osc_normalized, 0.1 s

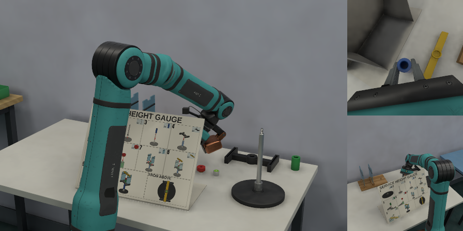R 581 -72 84, -39 51 -76, 79 61 0, 31. Camera -1015 -723 840, 87 37 -34, 39 -92 0

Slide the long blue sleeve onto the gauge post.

[-0.001, -0.009, 0.031, 0.000, 0.000, 0.000, 1.00]
